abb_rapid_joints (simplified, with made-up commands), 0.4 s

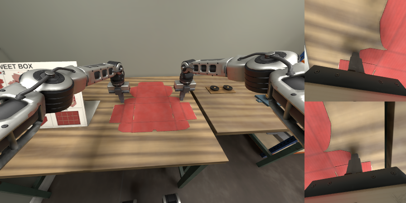R joints 94 24 -121 50 -69 71 -155, 591 -249 12, 0 -2 -100, -6 -100 2, 0. L joints 89 1 -120 27 -65 76 -160, 612 121 12, 0 2 -100, -6 -100 -2, 0. Torso joints 368. Base. Head -6 42. Camera 123 -9 428, 74 -8 -67, -11 -99 0
T_ROB_R: MoveAbsJ [93.9,24.1,-120.8,50.3,-68.7,70.5,-154.9], v10, fine, tool0;
T_ROB_R: g_MoveTo 0.0;
T_ROB_L: MoveAbsJ [88.5,1.2,-119.6,27.3,-64.9,76.1,-160.0], v10, fine, tool0;
T_ROB_L: g_MoveTo 0.0;
Set_torso [367.7];
Set_base [0.0,0.0,0.0];
Set_head [-6.5,41.9];

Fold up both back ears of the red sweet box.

T_ROB_R: MoveAbsJ [96.3,26.8,-123.3,58.3,-68.8,67.9,-150.8], v80, fine, tool0;
T_ROB_L: MoveAbsJ [91.7,6.4,-120.5,41.3,-66.1,72.6,-152.8], v150, fine, tool0;
Set_torso [368.8];
Set_head [-6.4,41.9];
